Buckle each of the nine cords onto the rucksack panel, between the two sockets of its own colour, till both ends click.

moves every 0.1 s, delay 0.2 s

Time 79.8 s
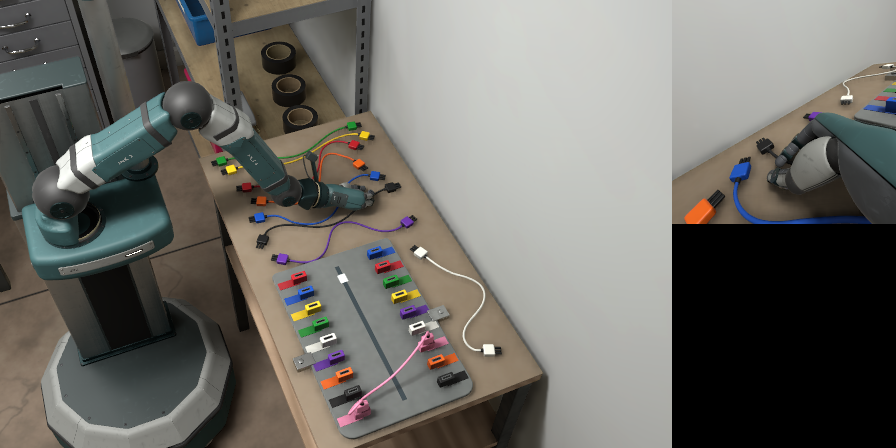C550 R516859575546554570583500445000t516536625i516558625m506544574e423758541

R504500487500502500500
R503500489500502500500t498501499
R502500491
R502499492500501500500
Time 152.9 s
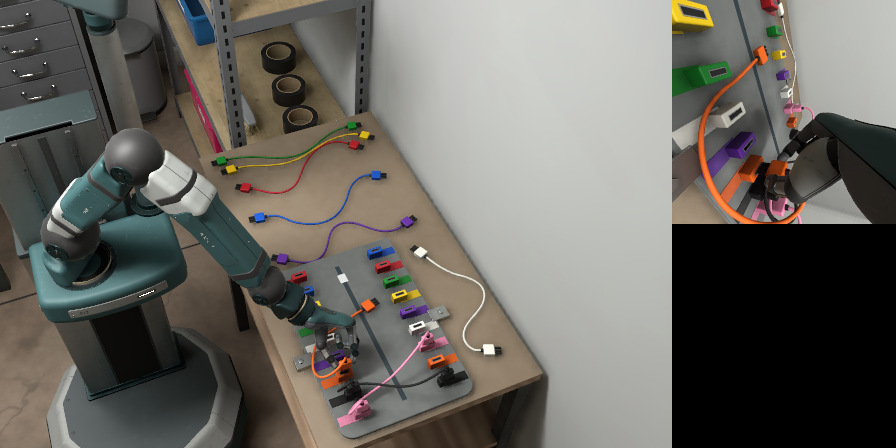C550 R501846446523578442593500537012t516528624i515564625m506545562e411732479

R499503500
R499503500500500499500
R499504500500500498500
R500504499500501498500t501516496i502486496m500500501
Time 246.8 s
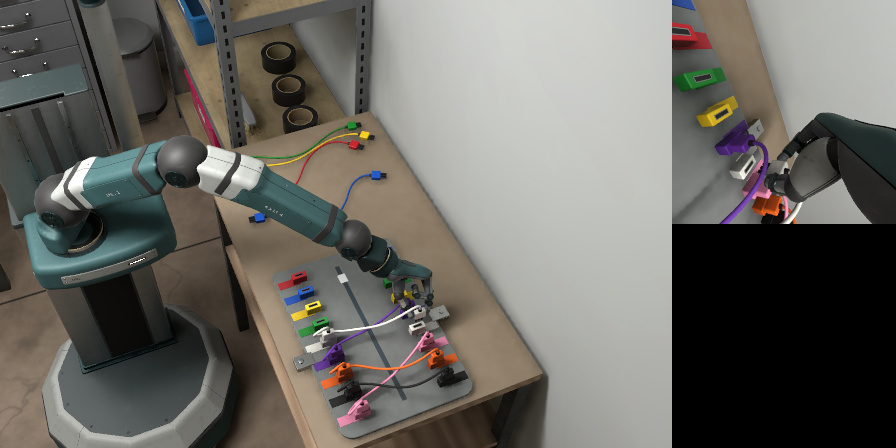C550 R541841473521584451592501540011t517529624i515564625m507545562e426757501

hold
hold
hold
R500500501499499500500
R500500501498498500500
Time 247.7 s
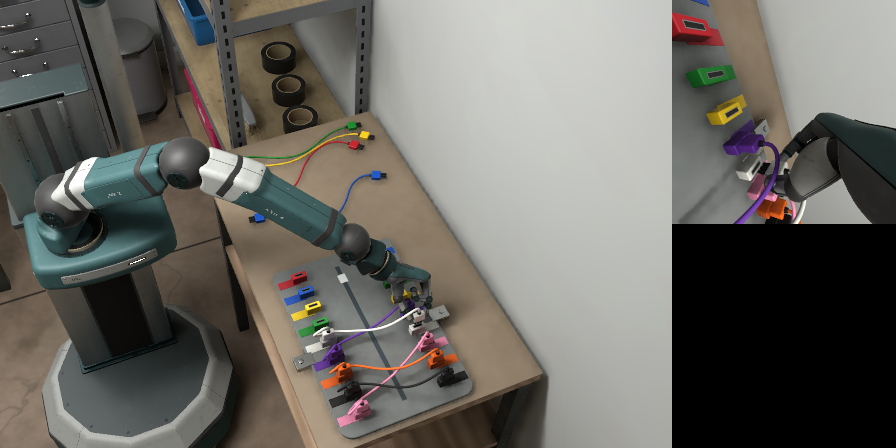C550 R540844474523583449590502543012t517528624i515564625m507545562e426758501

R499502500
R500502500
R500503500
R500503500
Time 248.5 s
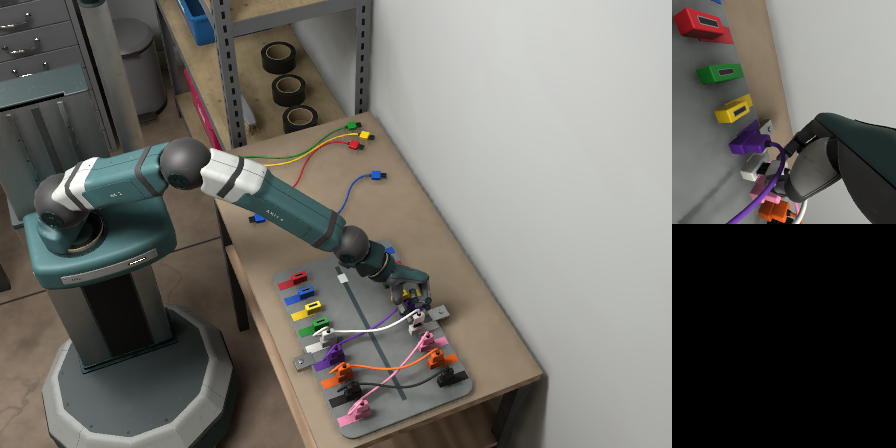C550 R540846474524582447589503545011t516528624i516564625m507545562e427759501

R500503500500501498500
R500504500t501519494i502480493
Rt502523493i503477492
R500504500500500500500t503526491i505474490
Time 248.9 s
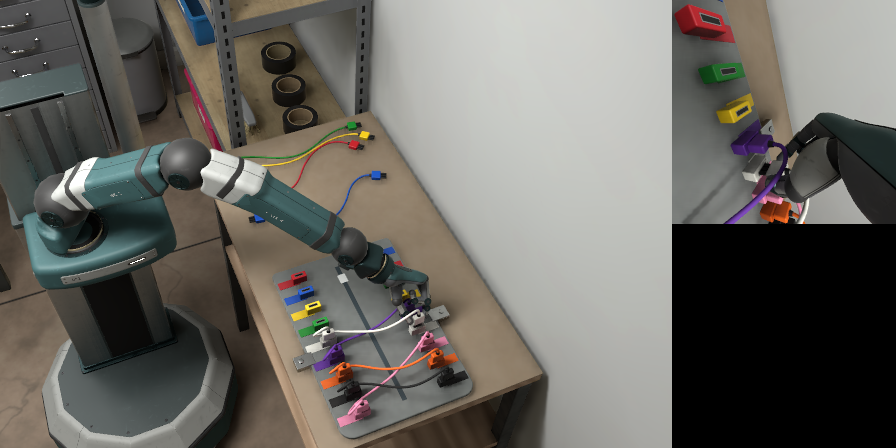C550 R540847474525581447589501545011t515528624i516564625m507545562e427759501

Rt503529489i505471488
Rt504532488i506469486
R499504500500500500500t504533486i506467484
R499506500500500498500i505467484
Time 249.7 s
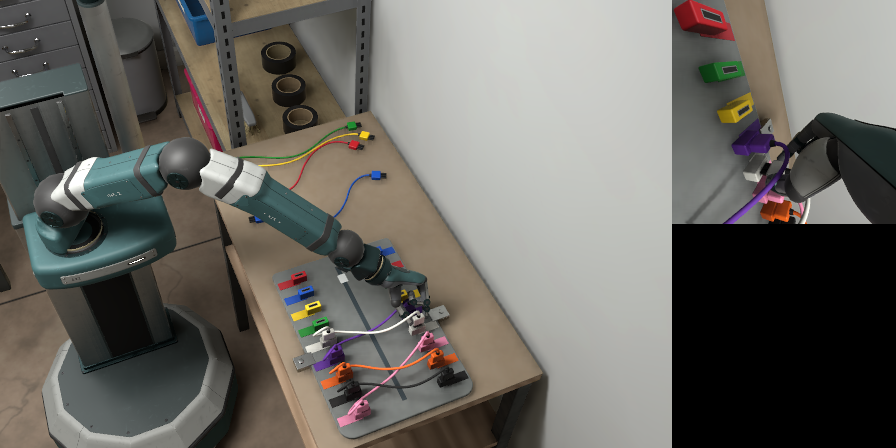C550 R540847474528580447590497544010t515530624i515564625m507545562e427759501

R499512500500500498500
R500514500
R500516500501500500500
R500517499501501499500
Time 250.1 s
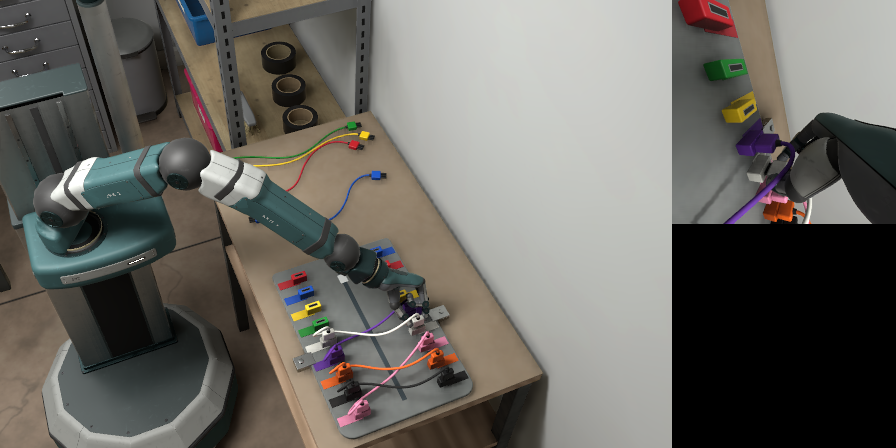C550 R540849473531579447590494543010t514530624i515564625m507545562e427759501

R501518499t505531487i507467485
R501517500500500501500
hold
R501513500
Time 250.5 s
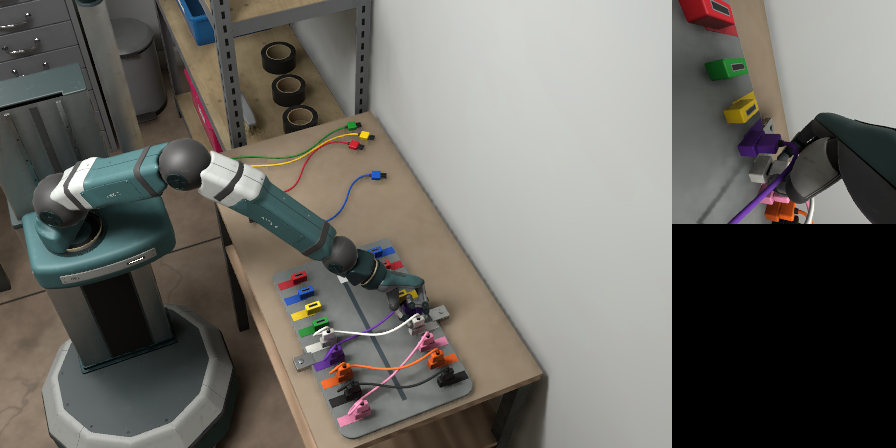C550 R540850474533578447590491542010t513530623i515564626m507545562e427759501

hold
R501512500t505531488m500500501
R501508500t504522493i504476491m500499503
R500504500t503504499i502494498m500497505
R500503500t502491501i501508500m500499507
R501502500t501488501i500509500
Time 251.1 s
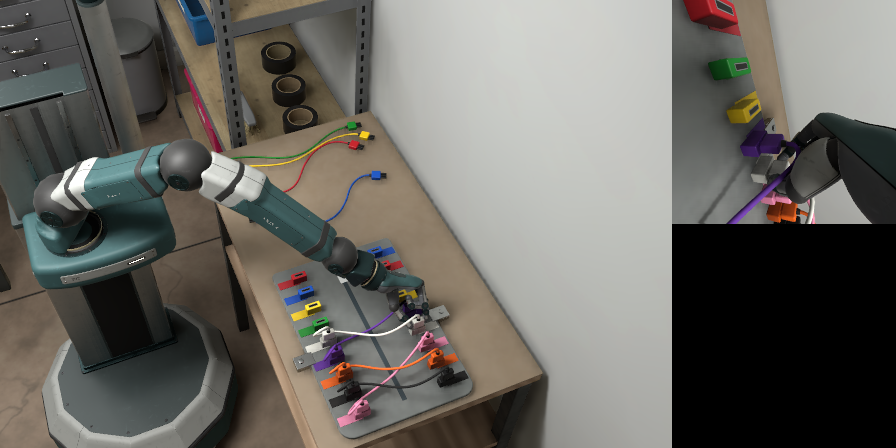C550 R540850474532578447590492543010t513530623i515565626m507545563e427759501

R501501500t501487501i500510500m500500504
R500496501t500494501i499505500m500500505
R498487502t500499500i500501500
R497478504
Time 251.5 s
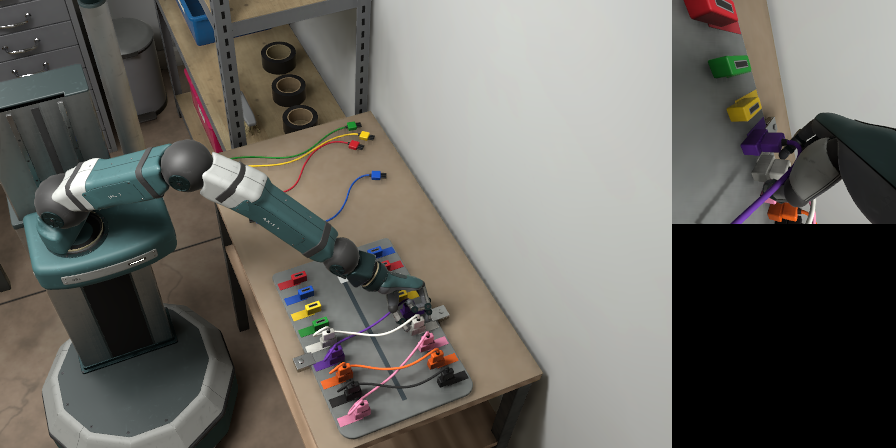C550 R540851473532579447590492542024t515520624i515573626m507544570e427759501

R495467506500499500500
R494458507i500499500
R492452508500499500500
R490451511500499500500
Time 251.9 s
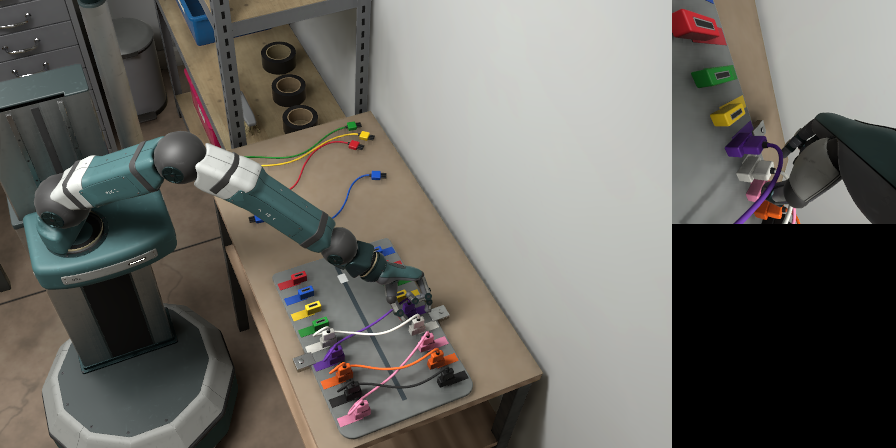C550 R539841475532579447590492543025t515519624i515575626m507544574e424753502

R486459522500497500500
R483470533500495501500
R481487542501495500500
R481501547503495500500
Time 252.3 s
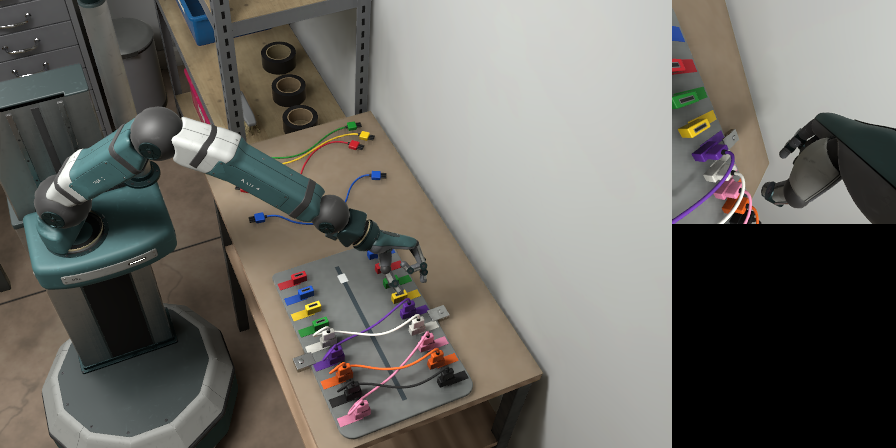C550 R535822481534578448589492546025t515519624i515574626m507544574e414741506

R482509548507498499500
R485511547512501498500
R488511542515505498500
R491510537517506499500
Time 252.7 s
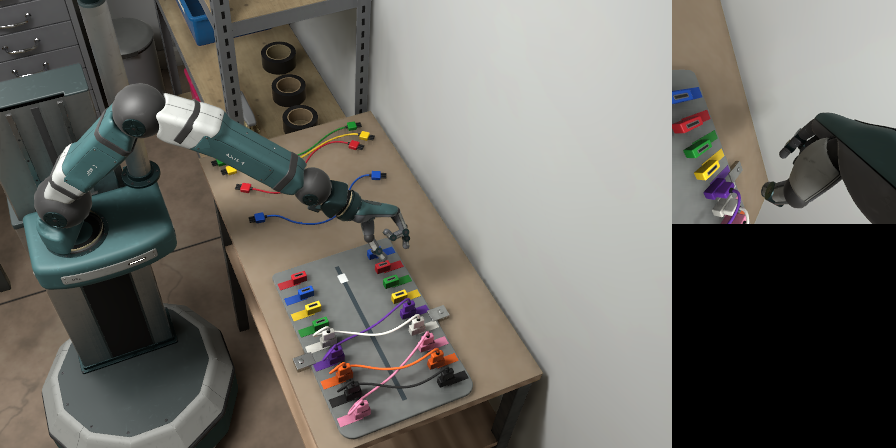C550 R527820500538581454585489551025t515519624i515574626m507544574e408734512

R492510534517507499500
R493510532517507499500
R493510531517507499500
R493510531517507499500
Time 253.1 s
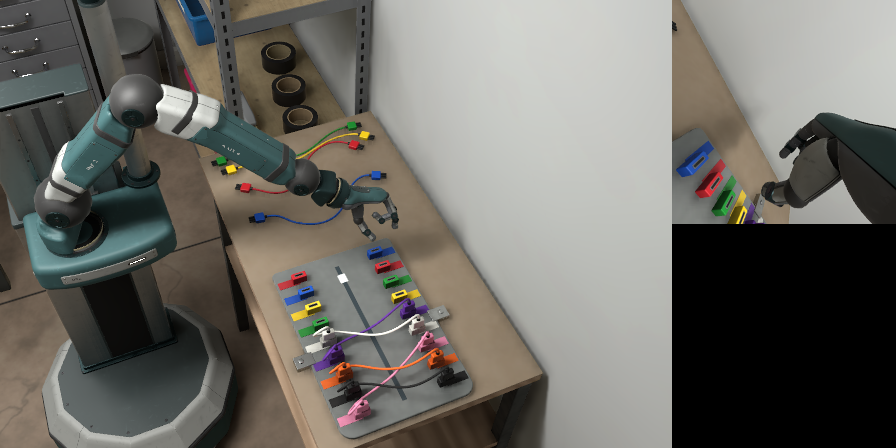C550 R522825517537588471589476539025t515519624i515574626m507544574e406733517

R492510532517507500500
R492510531517506500500
R493510531517506500500
R493510531518506501500
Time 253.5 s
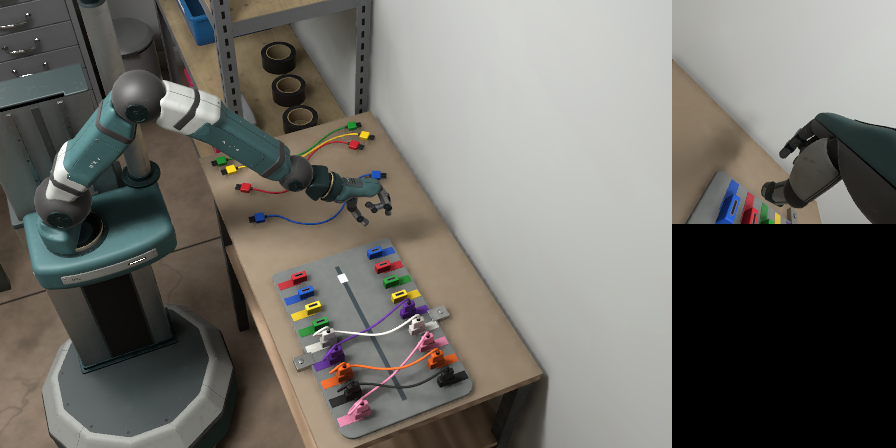C550 R519829531536593491592467522025t515519624i515574626m507544574e407734520

R493510531518506501500
R493510530517506501500
R492511530517506501500
R492511531518506502500t500505500i500494500
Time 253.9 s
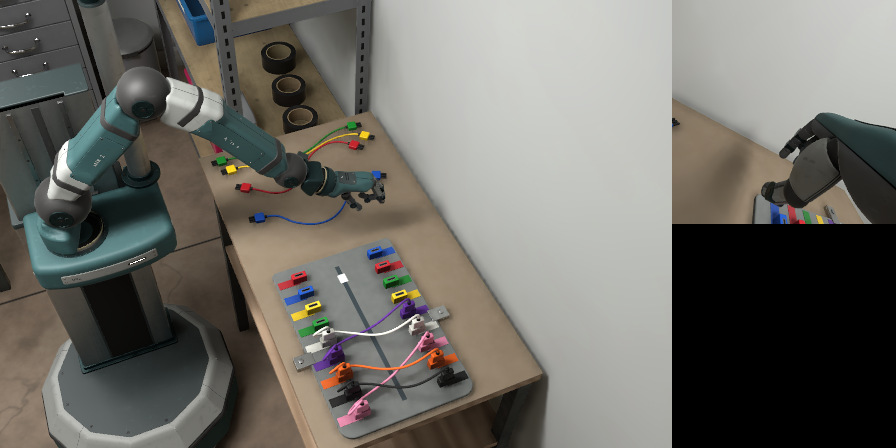C550 R516834545535593512593464504025t515519624i515574626m507544574e408735524

R493511531518505502500
R493511531517505502500i500494500
R492511530517505503500t500504500i500494500
R492511531517505503500t500504500i500494500
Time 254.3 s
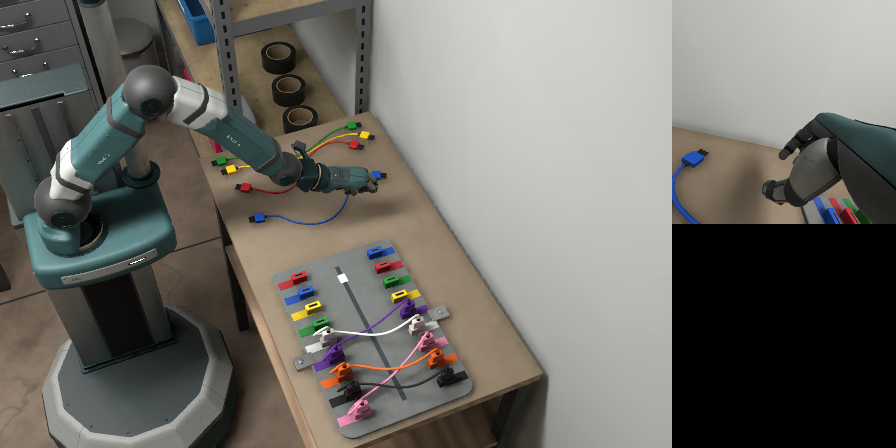C550 R513838559535588533594467487020t515522624i515570626m507544574e410738529

R492511531517505503500t500504500i500494500
R493512531517505504500t500504500i501493500
R493512531518505504500t500504500i501493500
R492512530517504504500t500504500i501494500
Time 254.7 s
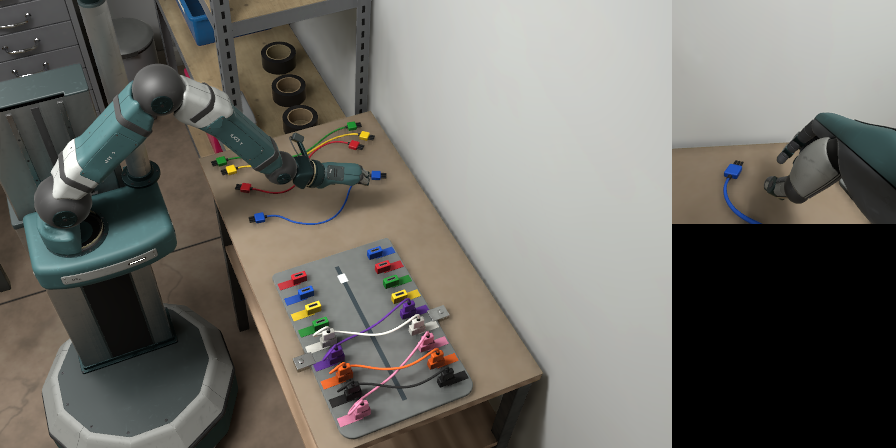C550 R510843572534578552593477473012t515527624i515563626m507544574e413741534

R493512528516504504500t500504500
R494511526514503504500t500505500
R495509520511502504500t500505500
R496506514508502503500t500505500
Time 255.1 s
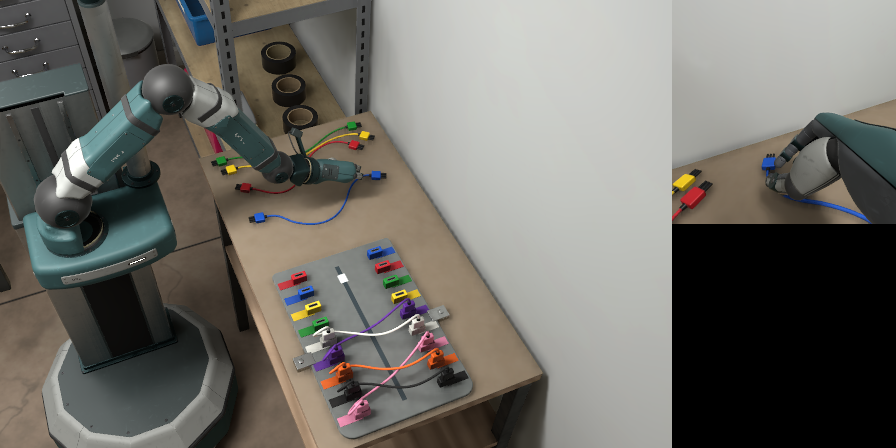C550 R507848586534565568592491463004t515531624i516556626m507544574e415746540

R498503507t500502499i500498499
Rt500505498i501493497m500500499
Rt500502500i499500500m499500500
Rt499501501i499502501
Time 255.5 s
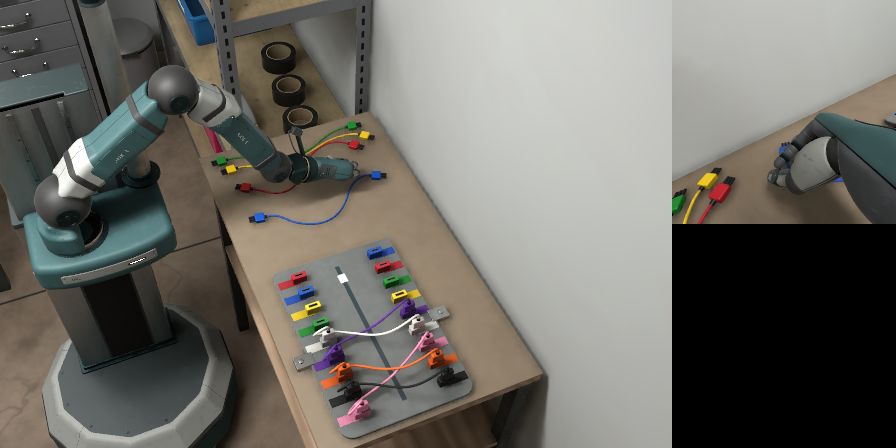C550 R506850592533557575591500459000t516537624i516555626m507544574e417749544

Rm500500501
Ri500501500
B496500500
B483500500
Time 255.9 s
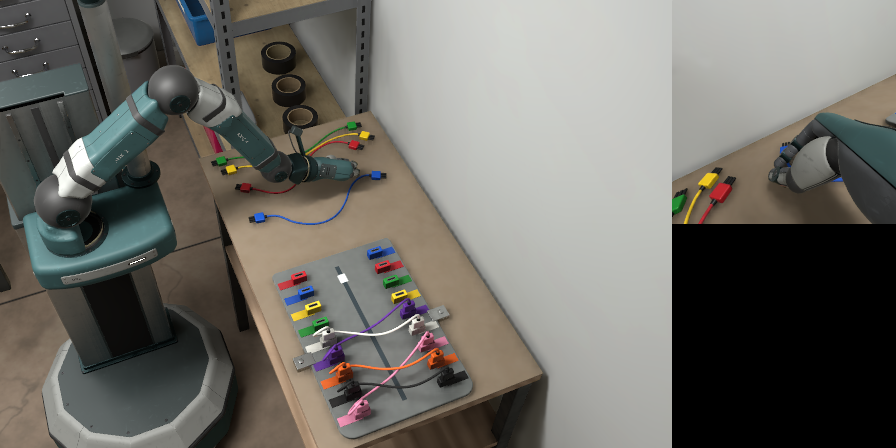C550 R506850593533557575591500460000t515538624i516555626m506544574e417749544

R499500501 B468500500
B459500500
B460500500
B470500500
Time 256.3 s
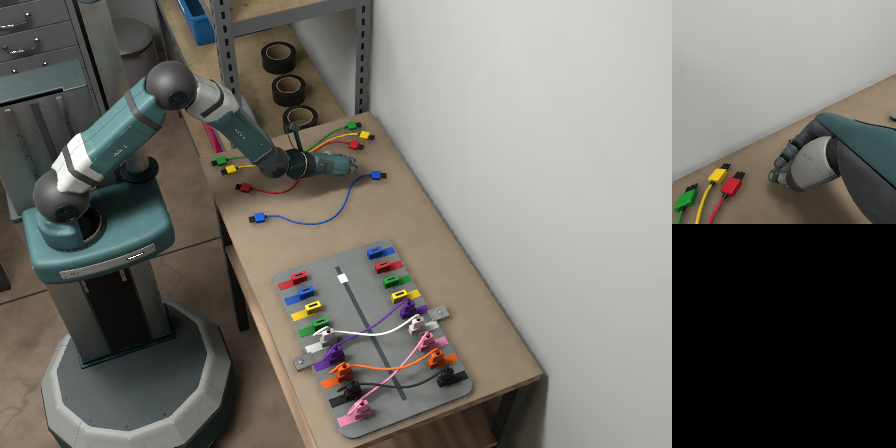C550 R503850599533557575591500460000t515538625i516555625m506544574e414749550

B486500500
hold
hold
hold
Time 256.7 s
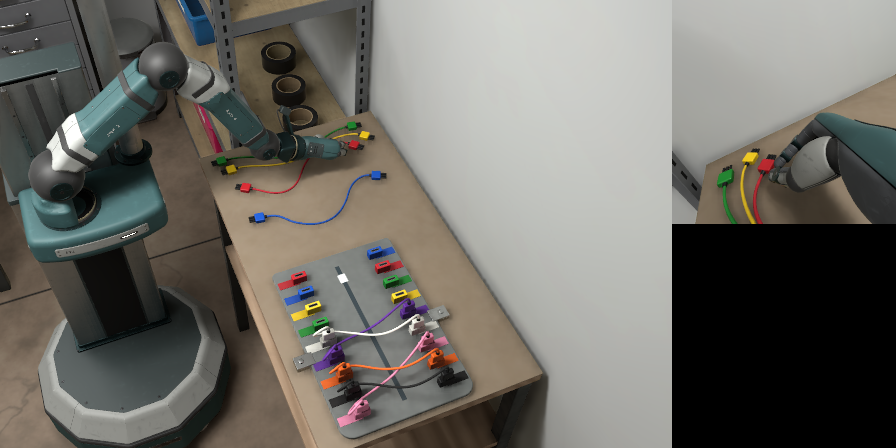C550 R498850611533558575591500460000t515538625i516555625m506544574e409749562

hold
hold
hold
R504502511499498500500
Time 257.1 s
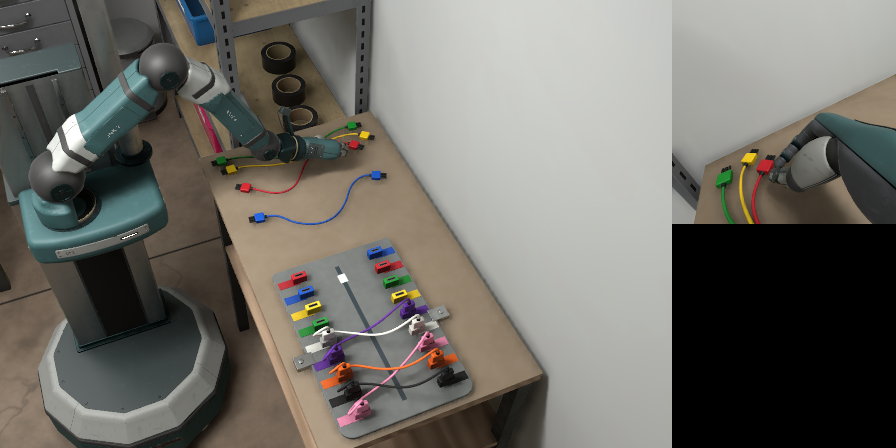C550 R498850611533557575591500460000t515538625i516555625m506544574e409749562

R508504522498497501500
R511509530498496501500
R511512531498496501500
R507516521499497501500
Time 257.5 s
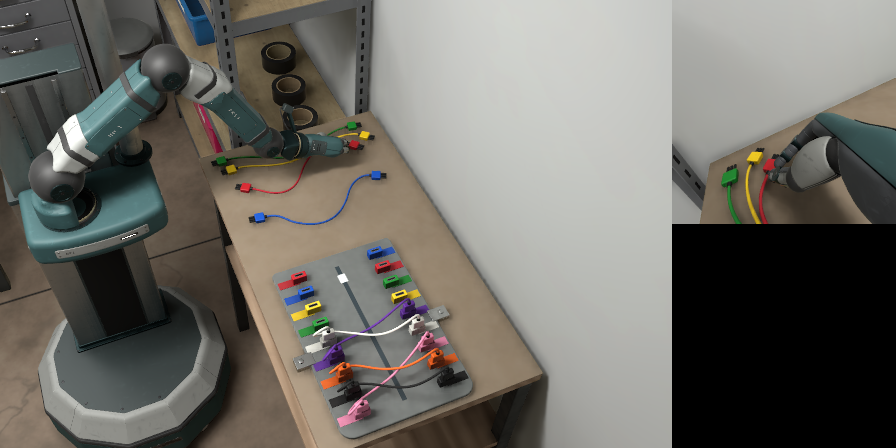C550 R500851615531559575593500462000t515538625i516555625m506544574e410751564

R502518508
R496512500
R492504497501500499500
R490501493502501499500
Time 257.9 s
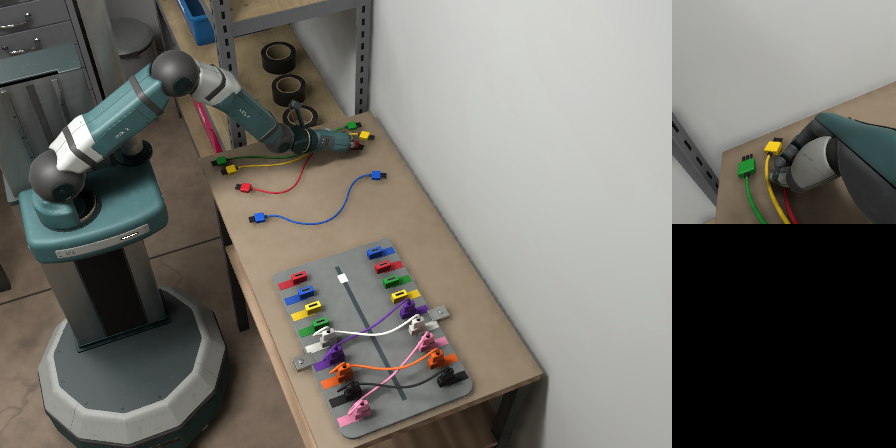C550 R503858624527560575594500466000t515538625i516555625m506544574e413759568

R493501491502502499500
R499501488502502499500
R505500485501503499500
R509500484501503500500
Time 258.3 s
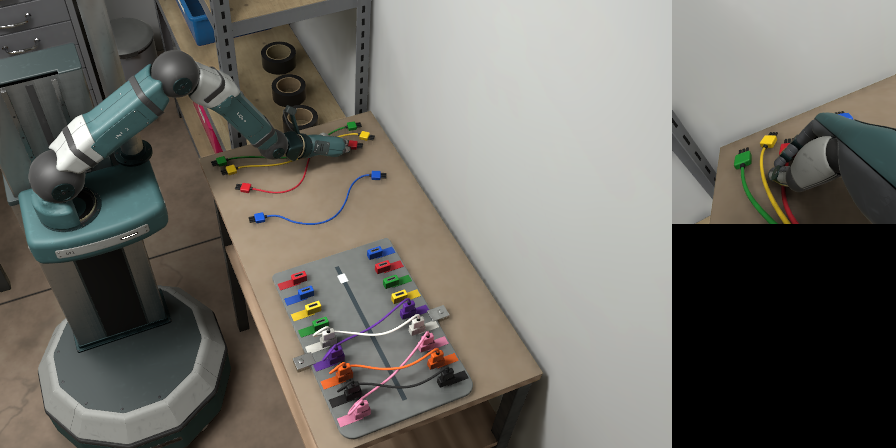C550 R500859622529558576594500465000t516539625i516555625m506544574e413758568

R510500484501504500500t498499499
R510500485501503499500
R510500486501503499500t498500499
R509500487501503500500t498500500
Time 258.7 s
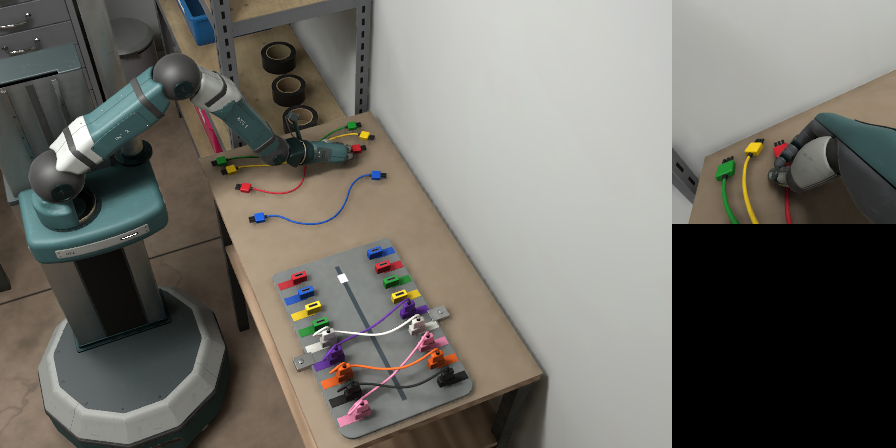C550 R503859616532556576592500461000t516538625i516555625m506544574e414759565

R508501488501503500500
R507501489
R506501491500502500500
R505500492
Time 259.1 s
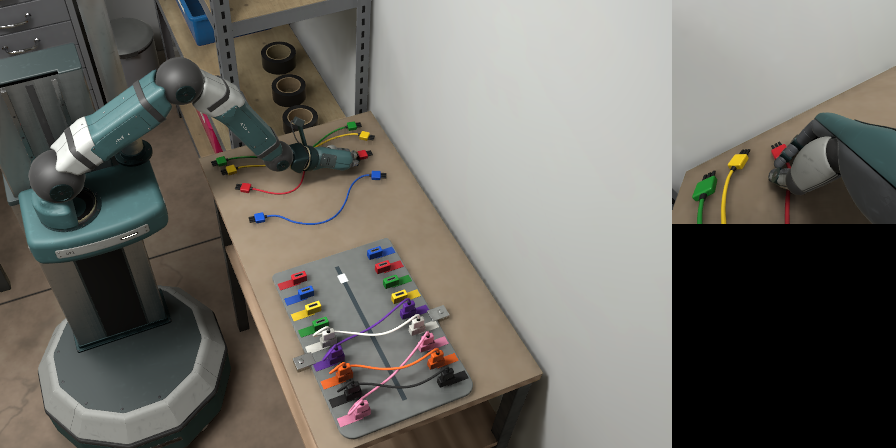C550 R507859610536555575590500457000t515537624i516555625m506544574e416760563

R504499494500501500500t498502500
R502493497
R499486502
R495484514500497499500t501500500
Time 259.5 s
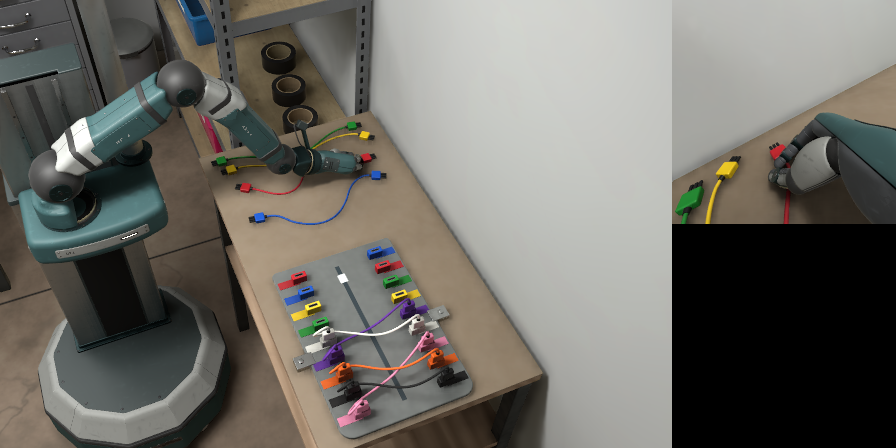C550 R509859607538555575589500455000t515537624i516555625m506544574e417760561

R491486525500495500500
R488492532500494500500
R488495533500494500500
R490497528500495500500
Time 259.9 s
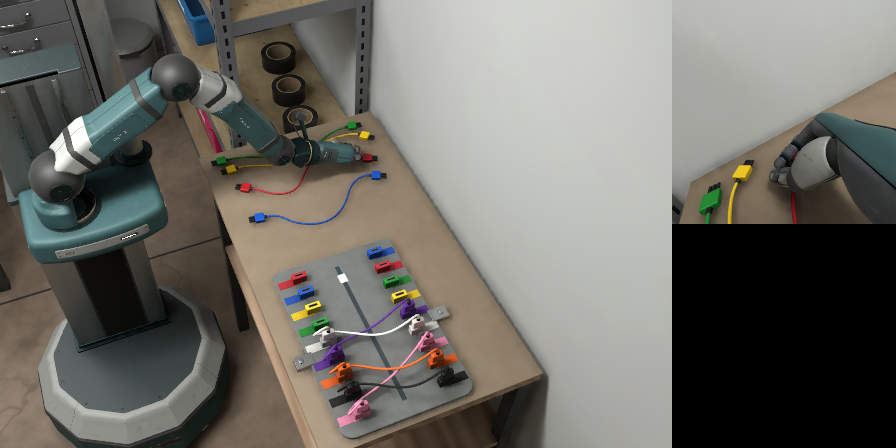C550 R507853612535555576591500458000t514538624i516555625m506544574e414756563

R492498520500497500500
R495499510
R498499504
R500499501500500500500
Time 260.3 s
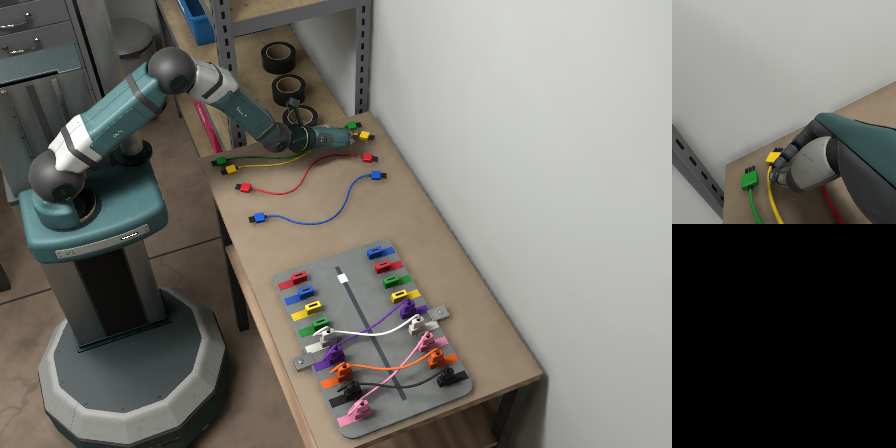C550 R503852624530555578593500464000t515538624i516555625m506544574e411756567

hold
R500500501
R499502507500499500500
R499504514500498500500
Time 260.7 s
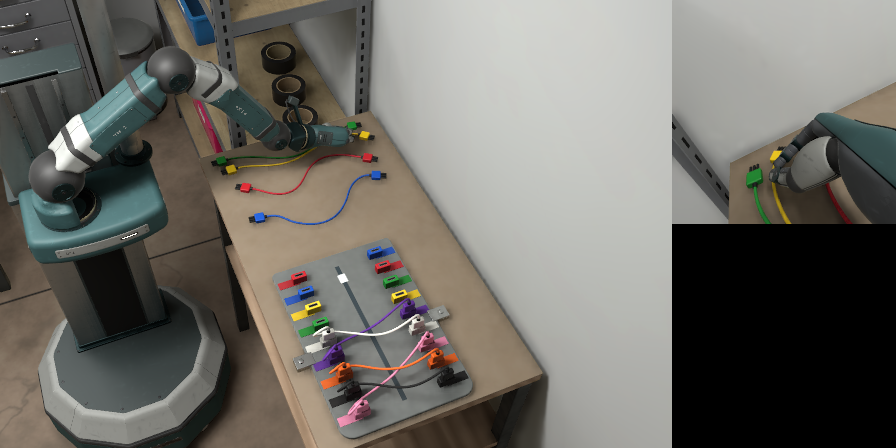C550 R503851625530555578593500465000t515538624i516555625m506544574e411756567

R500509517500498500500
R500514515500498500500
R500516508
R500514502
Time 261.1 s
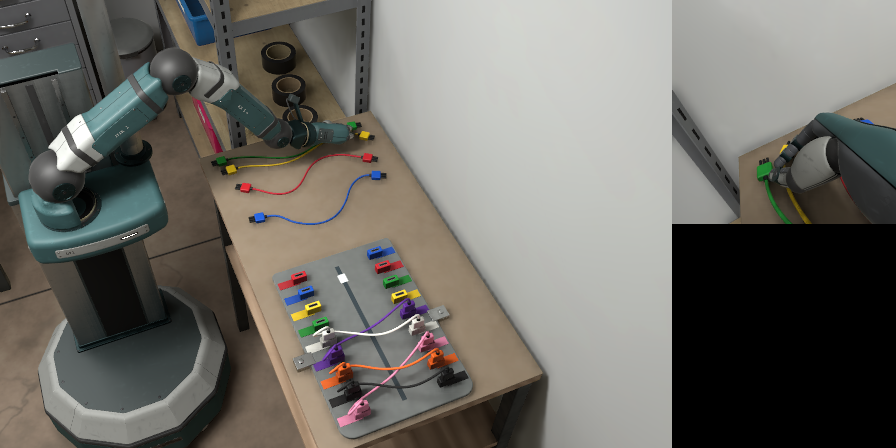C550 R503854631527555579594500467000t515538624i516555625m506544574e412759570

R502507497
R505502494500501500500
R508500491500502500500
R509500490500502500500
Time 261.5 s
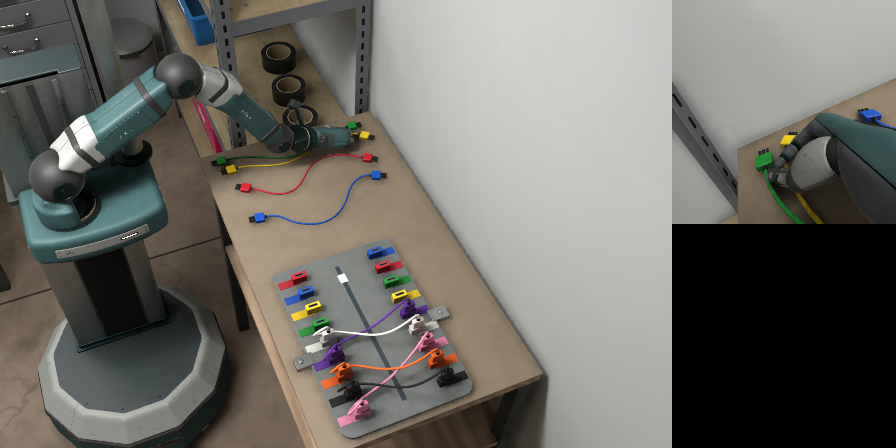C550 R503859631527555579595500467000t516538624i516555625m506544574e414763571

R509500488500502500500
R509500487500503500500
R508500486
R506500486500502499500
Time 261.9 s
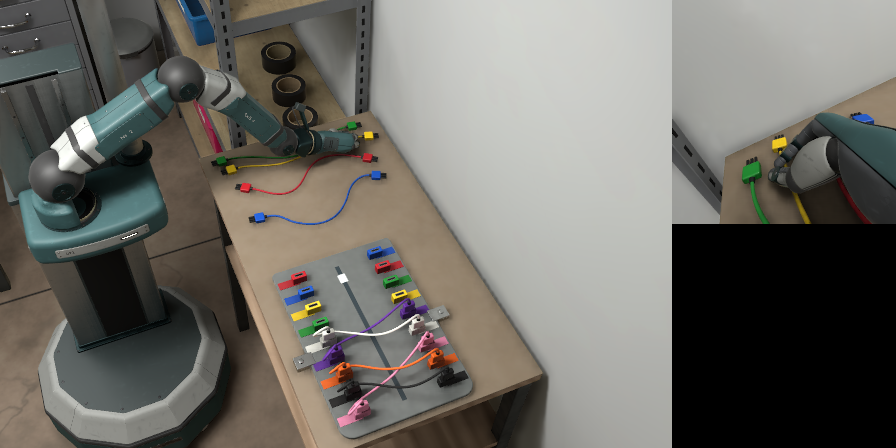C550 R507859627530555578593500464000t516538624i516555625m506544574e415764570

R505500486500502500500
R504500487500502500500t498501500
R502500488500502500500
R502500490
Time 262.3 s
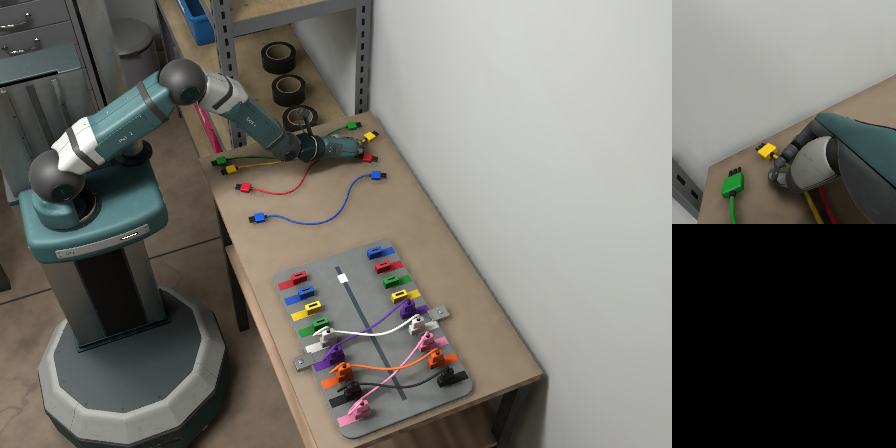C550 R510859621532555577592500461000t516538624i516555625m506544574e416764567

R502500491500501500500
R502499493500501500500
R500492497
R496484503t498500499
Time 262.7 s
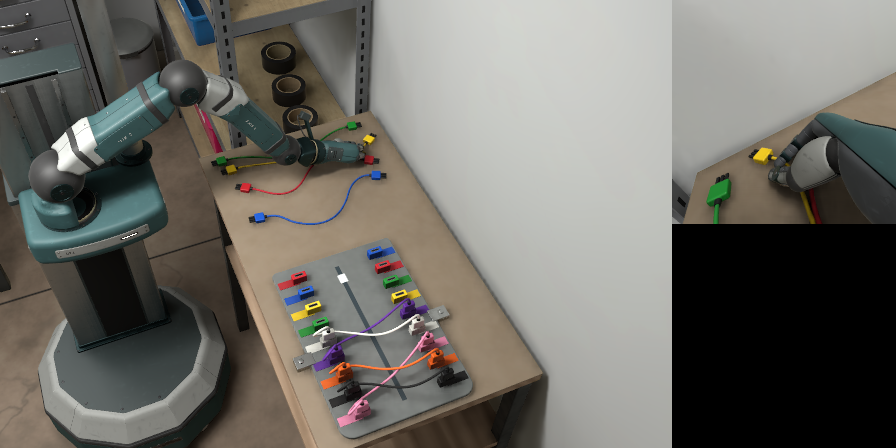C550 R511859617534555576591500459000t515539625i516555625m506544574e417763565

R482484510500497500500t500499500
R468488515500496500500t501499500
R460493517500495500500
R460495518500494500500
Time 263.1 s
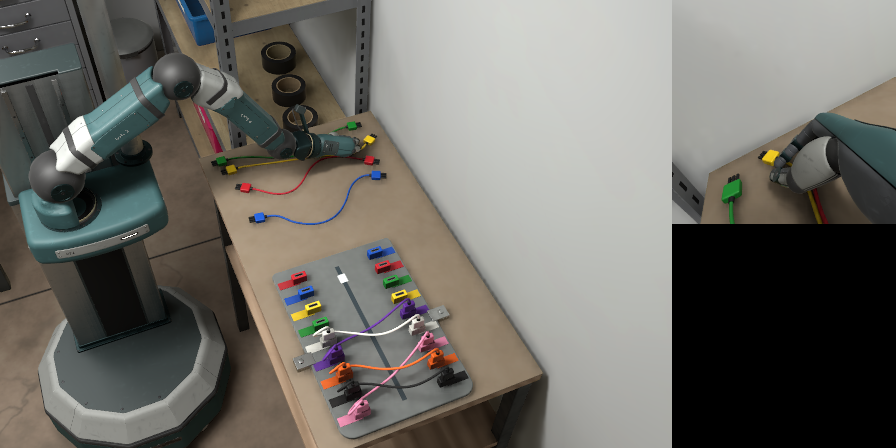C550 R505853619532555577592500461000t514539624i516555625m506544574e414758565

R467498515500495500500
R477499511500497500500
R487499507500498500500
hold
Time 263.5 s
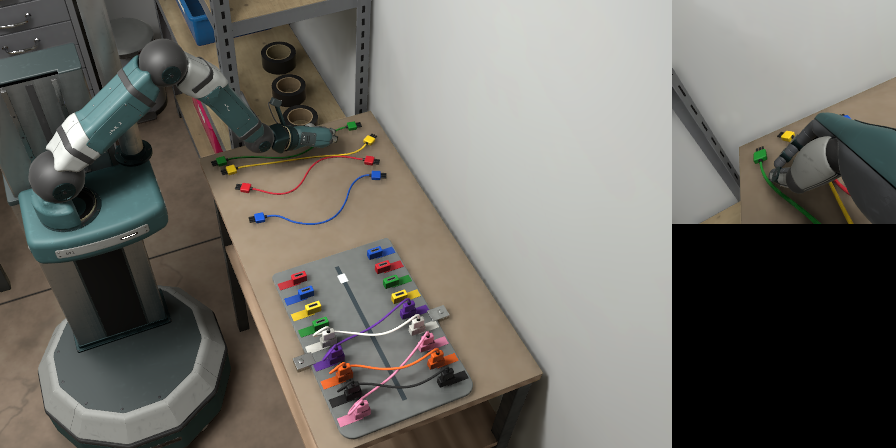C550 R490852625527555579595500468000t515538624i516555625m506544574e408752568

hold
hold
R495507504500499500500
R491513507500498500500
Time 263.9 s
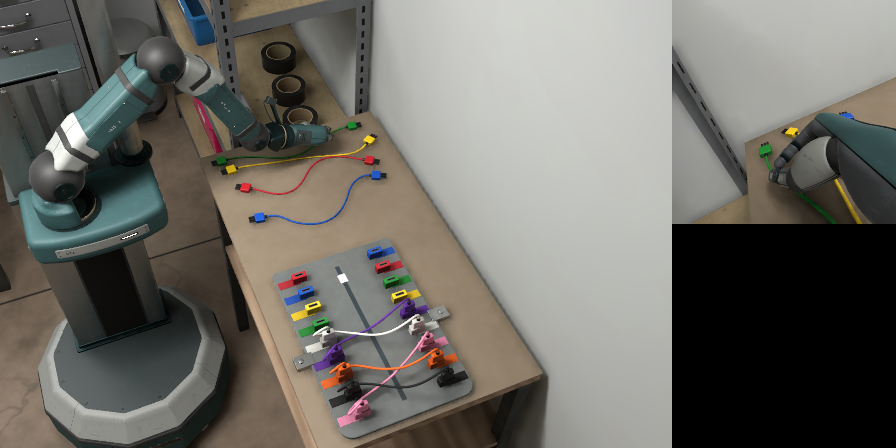C550 R488851627526555580595500469000t515538624i516555625m506544574e407751569

R493517506
R498517502
R503511499
R507503496500501500500
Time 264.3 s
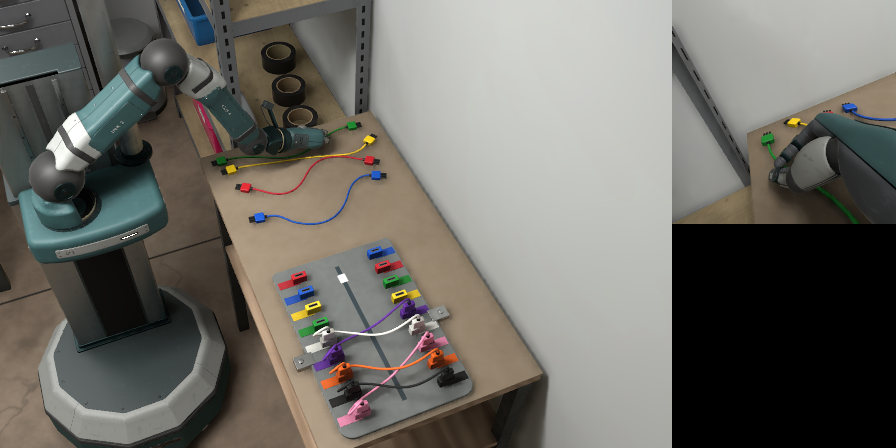C550 R486857629524555580596500471000t515538624i516555625m506544574e408754571

R510500494500502500500
R511500493500502500500
R511500491500502500500t499501500
R511500489500503500500
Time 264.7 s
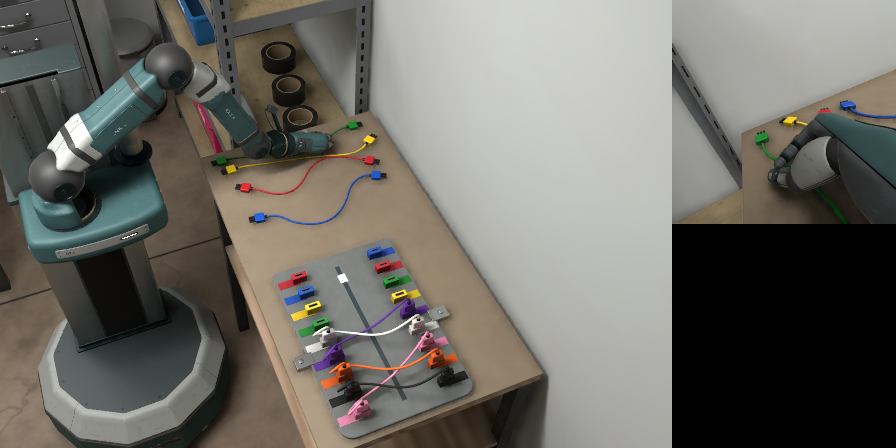C550 R489859627526555580595500469000t516538624i516555625m506544574e410756571

R509500488
R506500488500502500500
R504500489500502500500t498501499
R503500490500502500500
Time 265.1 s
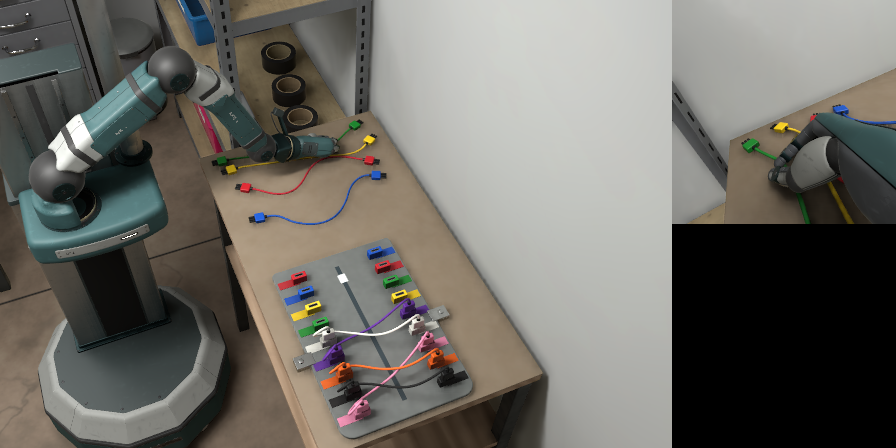C550 R493859623529555579594500466000t516538625i516555625m506544574e411757569

R502500491t498500500
R502499493500501500500
R502492497
R503485502t498493500i499507500
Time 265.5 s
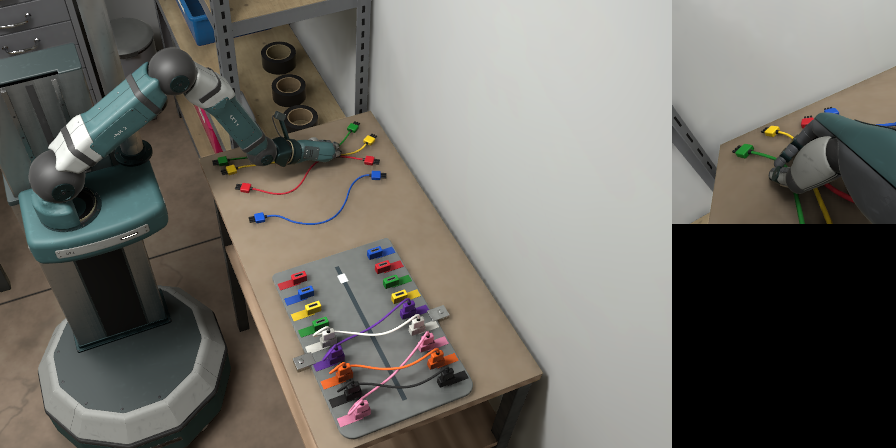C550 R494859619531555578593500464000t515539624i516555625m506544574e412756567

R511483507t500481500i499518500
R521487511t501482500i499518500
R523492511
R519496508
